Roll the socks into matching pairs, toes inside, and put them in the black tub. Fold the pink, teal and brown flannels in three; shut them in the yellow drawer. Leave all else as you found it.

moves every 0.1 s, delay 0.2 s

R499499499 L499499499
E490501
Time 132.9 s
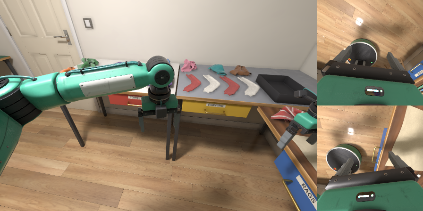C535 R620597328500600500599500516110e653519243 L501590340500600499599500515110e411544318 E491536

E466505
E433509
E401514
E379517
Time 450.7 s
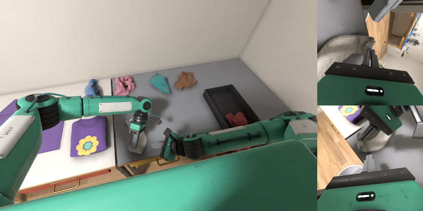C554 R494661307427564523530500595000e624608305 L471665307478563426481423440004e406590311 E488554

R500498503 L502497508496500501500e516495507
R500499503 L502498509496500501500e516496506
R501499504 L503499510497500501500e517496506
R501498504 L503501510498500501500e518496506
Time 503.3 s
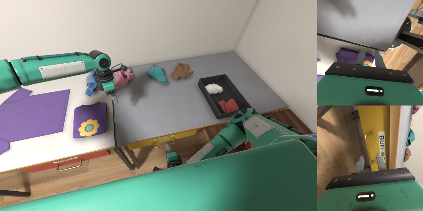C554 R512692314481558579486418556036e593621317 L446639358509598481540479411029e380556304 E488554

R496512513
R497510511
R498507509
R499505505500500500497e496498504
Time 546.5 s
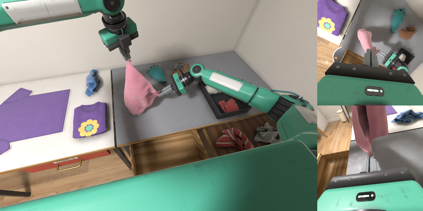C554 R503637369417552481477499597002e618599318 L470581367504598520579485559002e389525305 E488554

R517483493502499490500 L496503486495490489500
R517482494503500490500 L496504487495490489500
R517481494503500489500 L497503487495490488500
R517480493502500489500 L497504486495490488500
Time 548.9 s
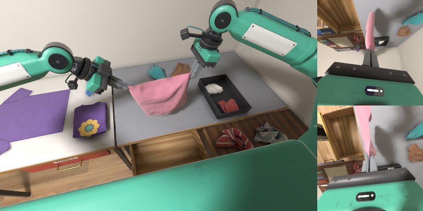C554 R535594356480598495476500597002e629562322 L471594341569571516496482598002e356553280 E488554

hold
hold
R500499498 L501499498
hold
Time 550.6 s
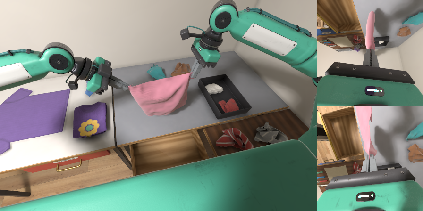C554 R535594356479598495476500597002e629562322 L471595341569571516496482598002e356553280 E488554

hold
hold
hold
R504503483502500500500 L503502483502499500500
R509506468503500500500 L507506468503499500500
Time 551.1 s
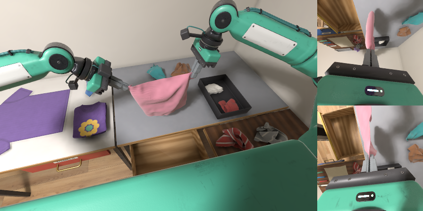C554 R535594356479598495476500597002e629562322 L471595341569571516496482598002e356553280 E488554

R511508461504500501500 L509508460504500501500e495497491
R510509463504500501500e519499479 L508509462503500501500e494497492
R508511468503500501500e518498480 L507510467503500501500
R507513471503500501500 L506512472503500501500
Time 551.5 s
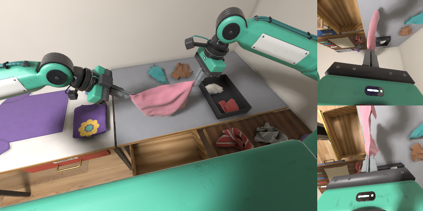C554 R537596347479598498476497597002e635562316 L473596332568570519495479598002e354552276 E488554

R506514474503500500500 L505514475504500501500
R506514477503500501500 L505514477504500501500
R505514481503500501500 L505514480503500500500
R504515485504500501500 L504515484503500500500
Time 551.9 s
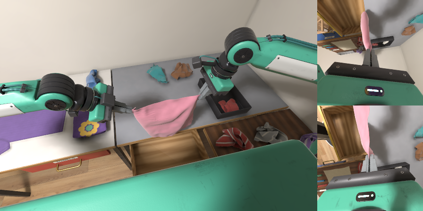C554 R541602333478597504477490597002e642561307 L476602318567570523496473596002e352553274 E488554

R502518489 L502518488
R501521491 L501521491
R501524492 L501524492e501530495
R502526493 L502526492e502542491
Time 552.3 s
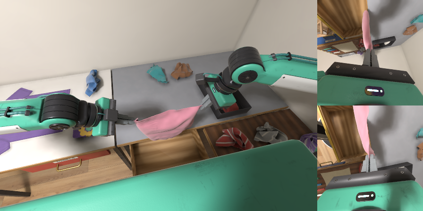C554 R542609327476597509477486596002e646563302 L478609311567570526496469595002e352559274 E488554

R502526493 L501526493501500500500e502542488
R501525494 L501525495e503535489
R500521496 L500522497e503528490
R500516498 L500517498e503523491
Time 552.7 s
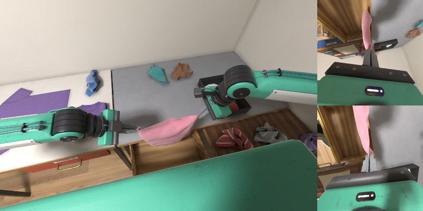C554 R543620324476597508477486596002e647566299 L479620308567570526496469595002e352575270 E488554

R499511503498500499500 L499512502498500500500e502512496
R497507508496500499500 L497507508496500499500
R495504516496500499500 L495505516496500499500
R494503523496500499500 L494504522496500499500
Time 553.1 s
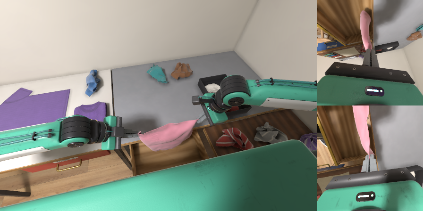C554 R543628324477597507476487596002e647568300 L479628308567570525496470595002e353584267 E488554

R494503527496500499500 L494503527495500499500
R493503528496501499500 L493502529495500499500
R493503527496501499500 L493503528496500499500
R493504526496500499500 L493504525496500499500
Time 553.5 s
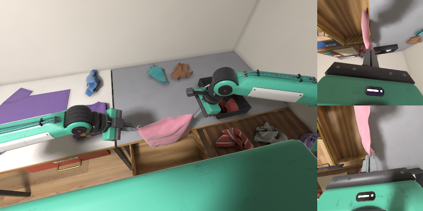C554 R541630333478598501476494597002e642571306 L476630317568570520496476597002e354582270 E488554

R494506523496500499500 L494507522496500499500e506500510
R494508520496500499500 L495509520496500499500e506500510
R495511518496500499500 L496511518496499499500
R495513518496500499500 L496512518496499499500
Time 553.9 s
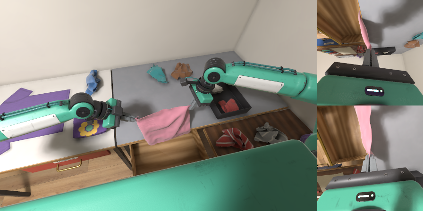C554 R538633344480598494477501597002e636574313 L474633329569571515496483598002e356581273 E488554

R496514518496500499500 L495514518496500499500
R495514517496500499500e484505514 L495515517495500499500
R495515517496500499500 L496516517495500499500
R496516517496500499500 L496516517496500499500
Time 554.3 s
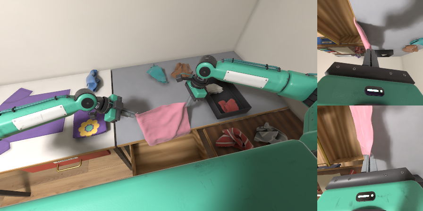C554 R536639353481597488477508597002e630577318 L472639337570570511495489599002e359583277 E488554

R496516516496500499500 L496516516497500499500
R496517516497500499500 L496517515497500499500
R496517516497500499500 L496517516497500499500
R496518515497500499500 L496518516497499499500
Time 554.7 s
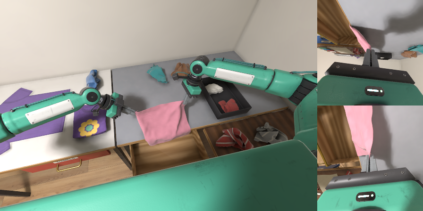C554 R534646360483597481477514596002e623580323 L470646345571570506495496600002e364588280 E488554

R496517514498500499500 L496517515497499500500
R496516514498501499500 L496516513497500500500
R496513513498500499500 L497514512498500499500
R497512511498500500500 L497513512498500499500
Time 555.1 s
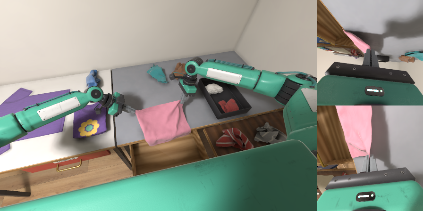C554 R533653366484596477477519595002e617584327 L469653351572569504495500600002e368593283 E488554

R497510510498500500500 L497511511498500500500e511504509
R498509509498500500500 L498509508498500500500
R499505505 L498505505
L499501501
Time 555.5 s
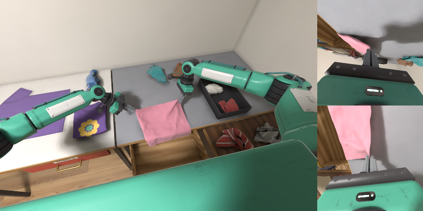C554 R531660373485595473477523595002e611587329 L467660357573569500495505600002e373596286 E488554

hold
hold
hold
hold
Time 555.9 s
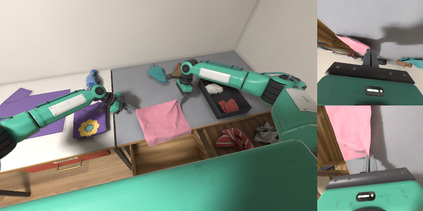C554 R531661374485595472477524594002e609588330 L467662359573569500495505600002e374596286 E488554

R500499500
L500499500
R500499500
hold
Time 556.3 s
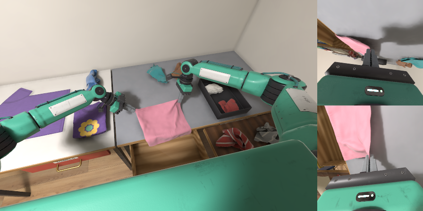C554 R531661374485595473477524594002e609588330 L467662359573569500495505600002e374596286 E488554

hold
hold
R499491499 L501498499501500499500
R499482498501500500500 L502496499501500498500
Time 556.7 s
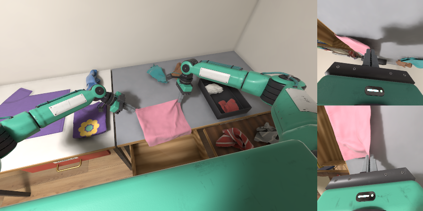C554 R531661374485595473477524594002e609588330 L467662359573569500495505600002e374596287 E488554

R499477498 L503496499502499497500
R499476499502500500500e503488503 L503496500503499497500
R498473499 L503496500503500497500
R498470499502500500500 L503494501503500496500
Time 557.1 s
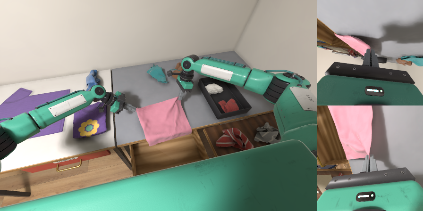C554 R531654374485595474477522595002e610586330 L468661359575566502495503600002e374597286 E488554

R498468499502500501500 L504494501503499496500
R497467498502500501500 L505494500503499496500
R496466498502500501500 L506493501504499496500
R496465498502500500500 L507493501504499495500
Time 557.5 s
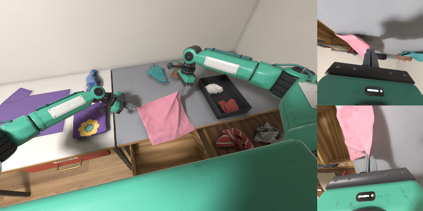C554 R530643374484596477477519595002e613580331 L469659360578563505494500600002e374599284 E488554

R495464498503500500500 L507493501504499495500
R494464497503500501500e500484504 L508492501504499495500
R493464497502500501500 L509490502504499495500
R493464497502500501500 L510490502504500495500
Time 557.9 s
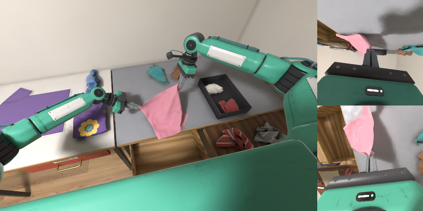C554 R528627374483597481477515596002e614575331 L473656361582556510493494600002e374602282 E488554

R492464497503500501500 L511490502504500495500
R492464497503500500500 L512490502504499496500
R491465497503500500500 L513489502504499495500
R490467497503500501500 L512489502505499495500
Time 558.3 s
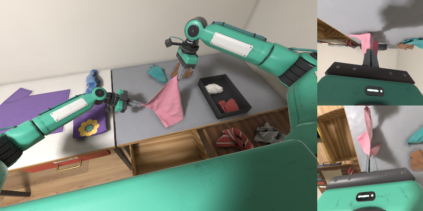C554 R525612373482597485477511597002e614569333 L477652362586550513492489599002e375604282 E488554

R490468497503500501500 L512489502504499495500
R490469496 L512488503504499496500
R490470496502500501500e492486506 L512488503504499496500
R489472497503500501500e491486506 L512488502504500496500
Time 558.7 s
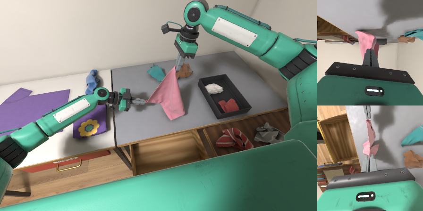C554 R521598373481598489477506597002e612564335 L482648364589542517489484598002e377607281 E488554

R490474497e490489506 L512488502503500496500
R491476497502500500500e490488506 L512489502503499496500
R491479497502500501500e491491505 L511490502503499496500
R492480497503500501500e493492504 L510490501503499497500
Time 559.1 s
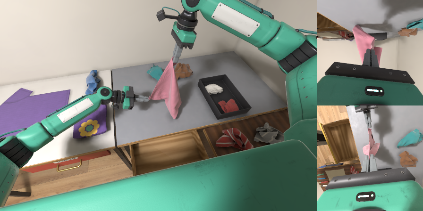C554 R516587372480598492477504597002e609559337 L488644365591536519488479597002e380610282 E488554

R493481497 L508490501503499498500
R494484497 L507493500502500498500
R496489498501500500500 L504495500
hold
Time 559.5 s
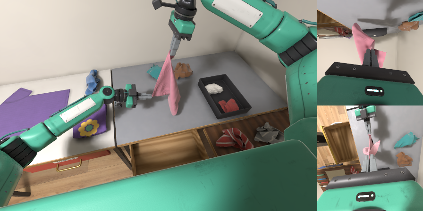C554 R513578371480598495477500597002e606554339 L492639366592532522485476596002e382611282 E488554

hold
hold
L500500498500500500528
hold
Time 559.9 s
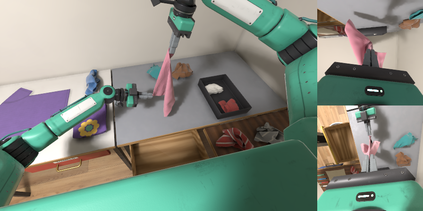C554 R513577371480598495477500597002e605552339 L493638366593531522486476596002e383612283 E488554

hold
hold
L500499499500500500507
L493497498504501501500
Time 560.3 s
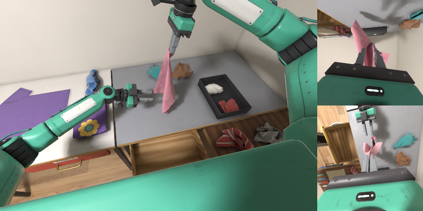C554 R513577371480598495477500597002e605552339 L493639366593531522486476596030e383612283 E488554

L483493495510503503506e490496493
L476491493514504503500e486496489
L474490493515505503507
L475491493514505503500
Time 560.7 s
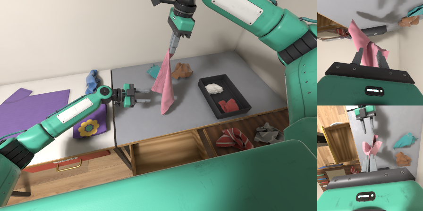C554 R513577371480598495477500597002e605553339 L488637365592531522489467594043e381611281 E488554

L475490493514505504500
L482493494520507505500
L491497497528509506500
L499499499533511507500
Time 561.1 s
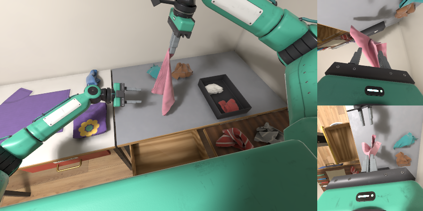C554 R513577371480598495477500597002e605553339 L479634363593531522497449586050e374610275 E488554

L501499500535511508503e507509499
L501499499535512509500
L500500499535512509505
L500499499535511508500
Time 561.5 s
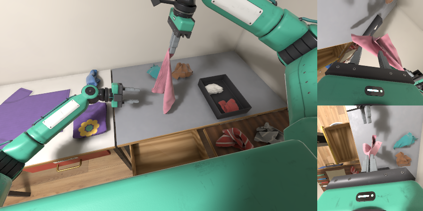C554 R513577371480598495477500597002e605553339 L476633363593530522517414548050e375614272 E488554

L500499499535511508500
L500499498535511508500e506506499
L500499499535511508500
L500499499535512509500
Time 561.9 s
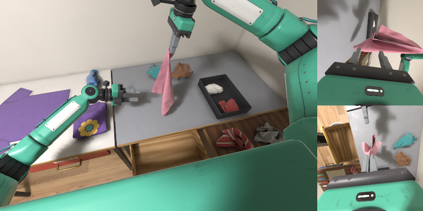C554 R513577371480598495477500597002e605553339 L477633363593531522532405495055e378618270 E488554

L500500499535512509503
L500499499535511508500
L500499499535511508500
R500499498 L500499499535512509500e505504500
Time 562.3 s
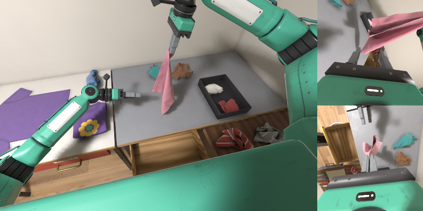C554 R513577371480598495477500597002e605553339 L476634363593531522538426444058e380620269 E488554

L500499499535511509500
L500499499535511508500
L500499499534512508503
L500499499526509506500
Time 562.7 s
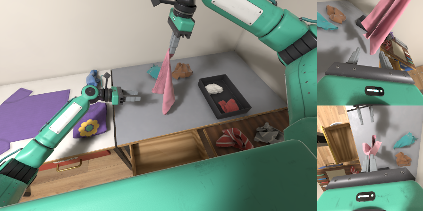C554 R513577371480598495477500597002e605553339 L476634363593531522532470410058e382623268 E488554

hold
hold
L500499499500500500500
hold
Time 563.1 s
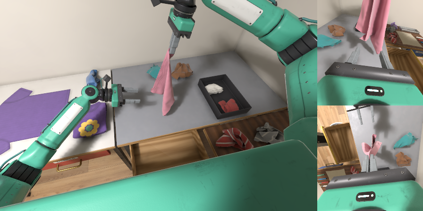C554 R513577371480598495477500597002e605553339 L476633363593530522523500403061e385625267 E488554

hold
hold
hold
hold
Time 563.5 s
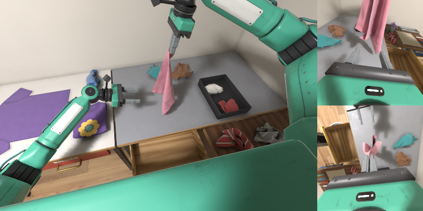C554 R513577371480598495477500597002e605553339 L476633363593530522523500403061e385625268 E488554

L502498502506502504497
L505497506511505507495
L507497509513507508500
L507497508514507508500e505492517
L507497508514506508500e504492516
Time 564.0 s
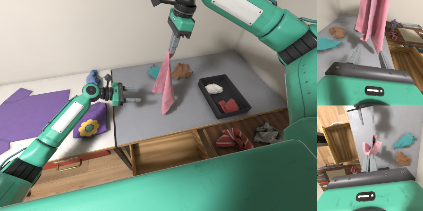C554 R513577371480598496477500597002e605553339 L477633364592533521519509402056e385624270 E488554

L507498507513506508496
L508498506514507508500
L509498505514507507500
L509499505513506507500
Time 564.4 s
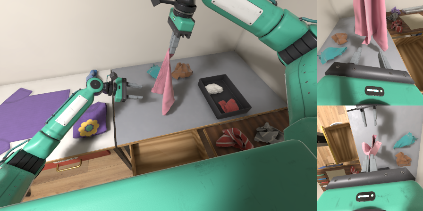C554 R513577371480598495477500597002e605553339 L480632368590540519507530405052e387621276 E488554

L508499505513506508496
L509498504514506508500
L510499502513506507500
L510500502508504505500
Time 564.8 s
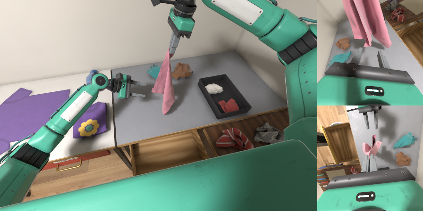C554 R513577371480598495477500597002e605553339 L484632371587546519493548413048e390619281 E488554

L510501502503501502496
L511503501
L511505501
L511506502
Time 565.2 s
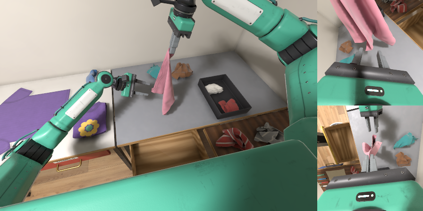C554 R513577371480598495477500597002e605553339 L489632372584550520484558420044e392618284 E488554

L511508502500500500496
L512508502
L511508501
L507504500
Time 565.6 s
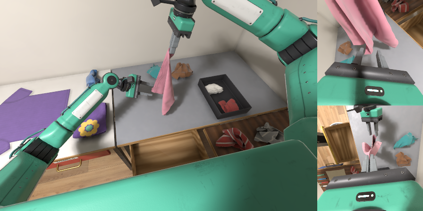C554 R513577371480598495477500597002e605553339 L494636373584550520485558420040e396619285 E488554

L502501499
hold
hold
hold
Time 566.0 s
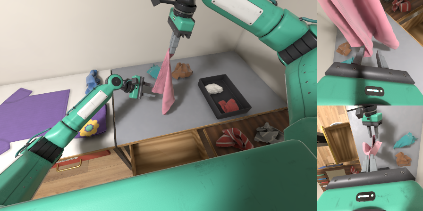C554 R513577371480598495477500597002e605553339 L497638374584550520485558420040e399620286 E488554

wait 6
L499499498500500500494
hold
L500499499500500500495
L500499499
